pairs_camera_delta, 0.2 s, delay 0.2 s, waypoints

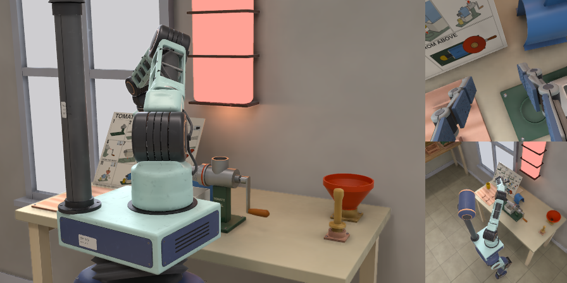R -173 51 1828, 23 85 48, 81 10 -58, 64. Base. Camera 573, -1 -98 -20

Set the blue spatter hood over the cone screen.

position x=+100 y=-21 z=-4 rotation rx=-0.1 ry=+0.9 rz=+0.7 | base forward=+0 left=+0 turn_left=+0.1
